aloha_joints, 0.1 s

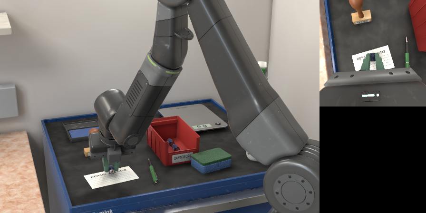R joints 50 43 107 -65 22 -74, 317 -462 895, -5 -47 -88, -100 10 0, 15. Torso joints 468. Camera 570 683 1492, -30 -89 -35, -95 32 -1
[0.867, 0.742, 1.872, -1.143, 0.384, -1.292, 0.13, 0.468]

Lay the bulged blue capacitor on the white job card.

[0.875, 0.757, 1.877, -1.192, 0.370, -1.244, 0.09, 0.468]
